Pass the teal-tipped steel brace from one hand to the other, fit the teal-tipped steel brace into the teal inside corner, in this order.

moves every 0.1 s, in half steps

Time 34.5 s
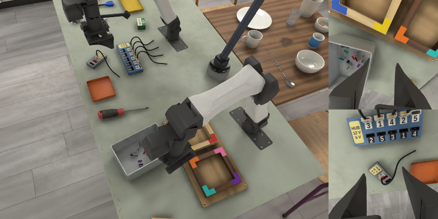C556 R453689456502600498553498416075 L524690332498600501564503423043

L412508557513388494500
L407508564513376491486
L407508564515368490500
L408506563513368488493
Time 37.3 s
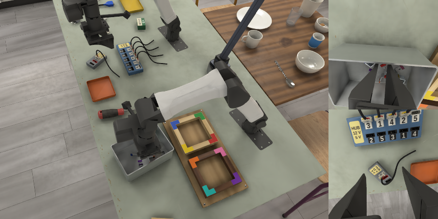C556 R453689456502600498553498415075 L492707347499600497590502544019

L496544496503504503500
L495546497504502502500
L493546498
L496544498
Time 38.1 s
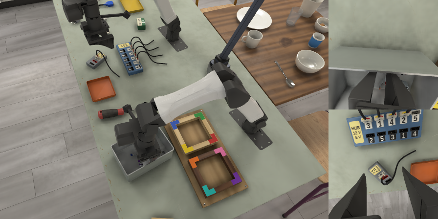C556 R453689456502600498553498415075 L492711347498600497590503543019

L501528499503500497481
L501528499
hold
hold
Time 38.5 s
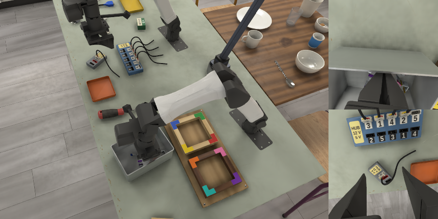C556 R453689456502600498553498415075 L492711347497600498590504543001

L501522499
L500488497503502500500
L500448497501500504500
L502416496501500507500
L502386496499498511500
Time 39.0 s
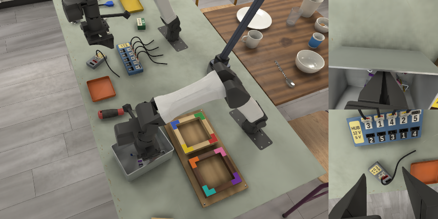C556 R453689456502600498553498415075 L491709347497600498590503543001

L504356496498496515500
L510334499499494520500
L513334502497492521500
L515354502499492517500
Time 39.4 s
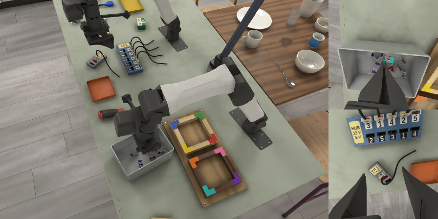C556 R453689456502600498553498415075 L490693346490599495589511543001

L518394505502492511500
L519436507504494504500
hold
hold
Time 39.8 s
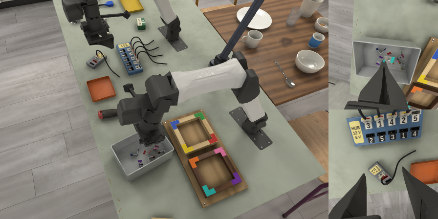C556 R453689456502600498553498416075 L491684347486599494588515545001

L521482527503514497500
L530488551503534495500
L542490586502562490500
L554488615499586487500
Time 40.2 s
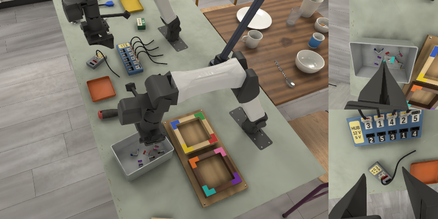C556 R453689456502600498553498415075 L492684349488599495592513537001

L560478642497608487500
L560468652495620491500
L562468654493628495500
L562480651495628497500
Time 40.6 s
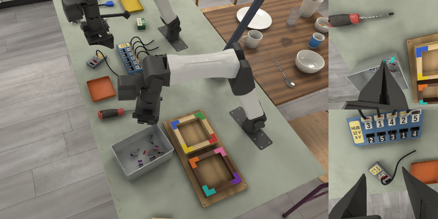C556 R453689456502600498553498416075 L497684370492600499599507489001

L564512638494620490500
L566544626493604483500
L556556611491574487500
L541562600492546497500
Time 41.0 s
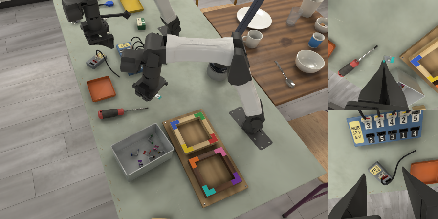C556 R453689456502600498553498416075 L506688392498600500581502441001

L523576589494524505500
L514588582497510511500
L504598571498502510500
L496602559498496510500
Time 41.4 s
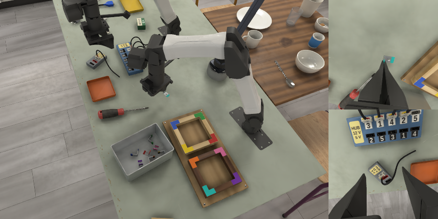C556 R453689456502600498553498415075 L514702405505600497572494431001

L486586542
L481574527
L484566515
L485558508
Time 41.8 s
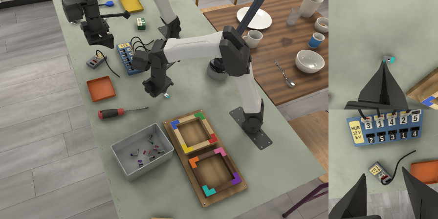C556 R453689456502600498553498415075 L514711410502600498573497432001

L488552505
L491550502
L491550502
hold
L491550502
hold
L491546502497498503510
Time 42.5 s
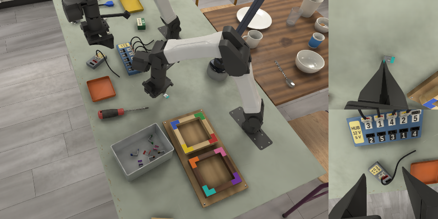C556 R453689456502600498553498415075 L513712410501600498574498433003

L496524501499500501508
L504494499499500499505
L504476499
L504470499
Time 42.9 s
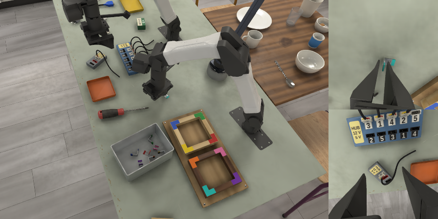C556 R453689456502600498553498415075 L514714410501600498574498433016

L501454499
R501500499 L497434500501500504500
R507498493500500503500 L498416494505502509500
R516496485500500506491 L501402480511502512500
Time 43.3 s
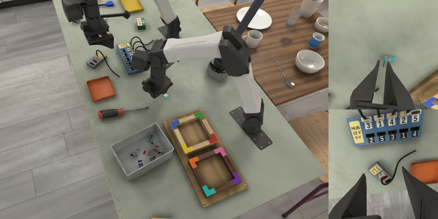C556 R453689456502600498554498416075 L514709409501600498574498433016

R539496471499496508500 L504396453514500522500
R566494454499494508487 L500394422522496534500
R592486435499488511500 L503396385526492547500
R611478420496488514489 L510404360525492555500
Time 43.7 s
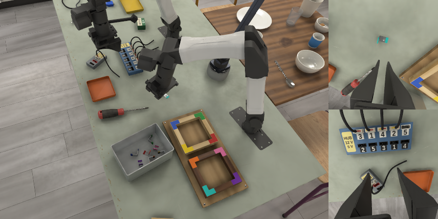C556 R463690450503600500559499419046 L515696397488599506577513437016

R621478414496488514500 L503406353520494565500
R629482410498488513490 L497402353514498573500
R628488413502490509500 L493398354505502578500
R628492416505492506490 L495398352494504580500
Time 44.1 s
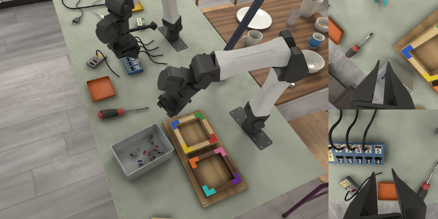C556 R483688436500600500569500427025 L517683373459591508575539446016

R628494418505492506500 L497400353484506578500
R624496417504494507495 L500404358476508575503
R605508407498496507500 L497414379472508565500
R585530403494500508500 L496430405473510554500
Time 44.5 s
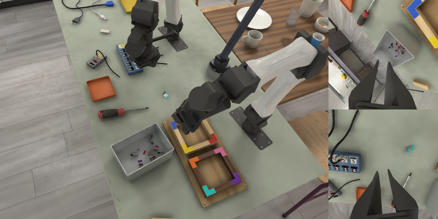C556 R502687423499600498575500434020 L519671351433574498563555445019

R563564423500504506500 L492450440478512538500
R546590440505506506500 L492468470484512527500
R530598447 L491480490
R523600450 L494486500
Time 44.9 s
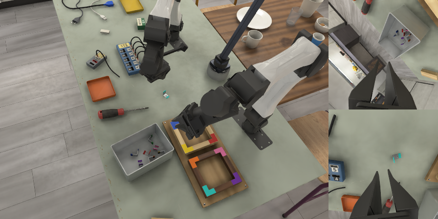C556 R511696415498600500575501434020 L518667345426567495555557440019

R517590458
R512574465501506504500
R507554475
hold
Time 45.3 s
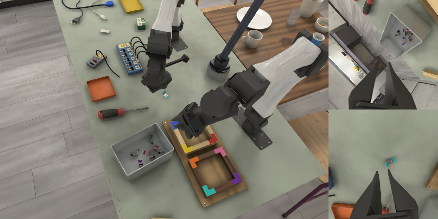C556 R513704410498600500574502433020 L517667345425566496554558439019

hold
hold
R506524495501496499500
R512526492500492494500
R515534492501488492500
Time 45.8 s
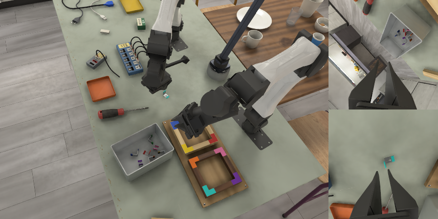C556 R513704409498600499574500433020 L517667345425566496554558439019

R516542494502488490500
R516550497
R516556500
R514556501
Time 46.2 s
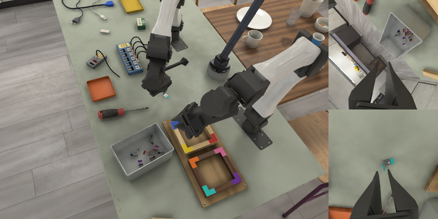C556 R514708409500600499576499435020 L517667345425566496554558439019

R511556501
R511550498
R511546498
hold
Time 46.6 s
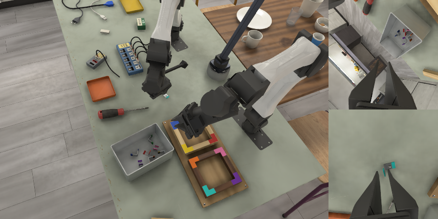C556 R514712409500600499576499435020 L517667345425566496554558439019

hold
hold
hold
R511524503503494495480
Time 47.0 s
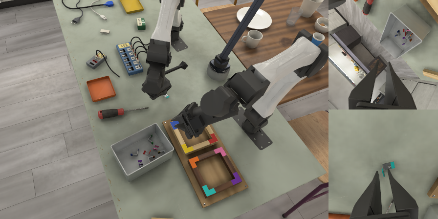C556 R514712409500600498576499435019 L517667345425566496554558439019

R511524503
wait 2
R511518503
R511484501499496496500
R511444498496496496500
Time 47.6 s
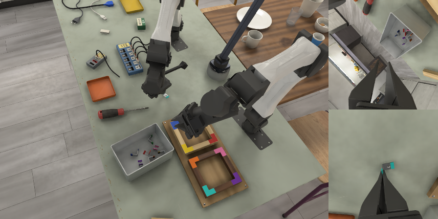C556 R514712409500600498576499436001 L517667345425566496554558439019

R511412498495496497500
R511390498
R511396498
R512416505
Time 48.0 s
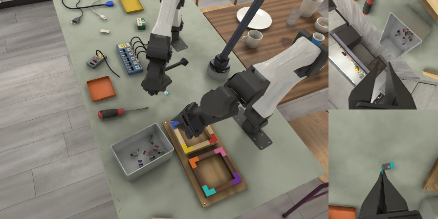C556 R514705407500600497577498436001 L517667345425566496554558439019

hold
hold
R512474495502498496500
R506472476503500495500
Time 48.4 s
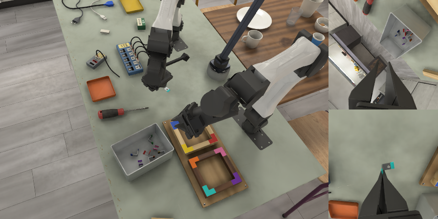C556 R514701409500600498577498436001 L517667345425566496554558439019

R499452450498510491500 L501496499500504500500
R492442427494524484500 L503502500503506495500
R487442404482546473500 L504498499505510493500
R484440386468564461500 L504492499505512493500
